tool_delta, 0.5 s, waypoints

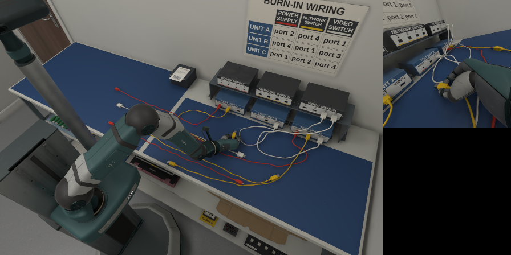R 109 942 673, 29 51 81, 94 0 -34, 4, tips 16 33 123, 16 61 124, 6 44 68. Base. Camera 1819, -8 78 62, 100 10 0

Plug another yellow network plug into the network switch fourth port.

R526499484500500500496t501505500i501495500m500501495 B500500500
